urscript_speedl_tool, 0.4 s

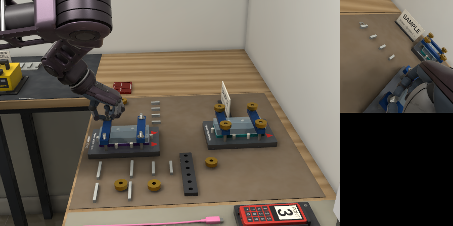R -161 490 867, -2 100 1, 97 1 22, 4, tips 15 25 91, 16 48 92, 6 37 56, -9 35 50, -18 34 45. Base. Camera 537, -1 48 88, 100 2 0

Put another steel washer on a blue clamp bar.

speedl(in_tool([0.000, 0.000, 0.000, 0.00, 0.00, 0.00]), a=5)
rq_move(214)
set_thumb([-0.002, -0.013, 0.000])
set_index([-0.003, 0.025, 0.000])
set_middle([0.000, 0.000, 0.006])
set_ring([0.000, -0.003, 0.005])
set_little([-0.001, 0.000, 0.003])
set_base([0.000, 0.000, 0.000])
